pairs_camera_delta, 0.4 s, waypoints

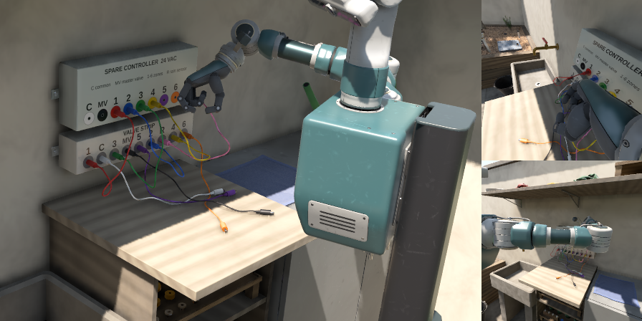R -95 -106 1862, -3 100 -9, -99 -4 -12, 10, tips 17 29 106, 18 65 107, 6 44 74, -10 41 66, -21 39 59. Base. Camera 864, 9 -92 -38

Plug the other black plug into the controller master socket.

position x=+70 y=+74 z=+10 rotation rx=+2.7 ry=-33.8 rz=-14.4 grip=+1 thumb thumb_x=+0 thumb_y=+0 thumb_z=+0 index index_x=+1 index_y=-1 index_z=+1 middle middle_x=+0 middle_y=+0 middle_z=+0 ring ring_x=+0 ring_y=+0 ring_z=+0 little little_x=-1 little_y=+0 little_z=-1 | base forward=+0 left=+0 turn_left=+0.1
